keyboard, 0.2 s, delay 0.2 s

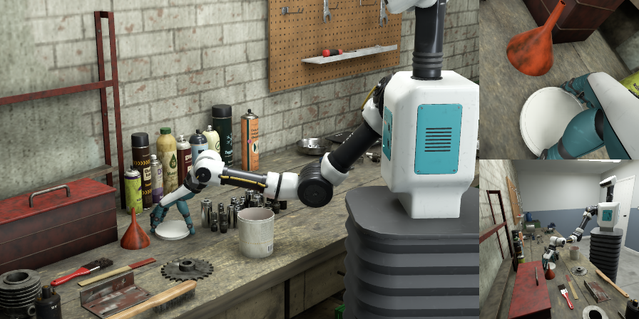R -204 768 1864, -1 100 -5, -98 0 18, 96, tips 15 -10 124, 21 108 123, 4 104 125, -13 98 122, -28 97 106. Camera 783, 0 29 96, 100 2 0

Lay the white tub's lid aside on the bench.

> thumb 0 -8 -2 index 0 5 -3 middle 0 6 0 ring 0 5 0 little 0 1 0
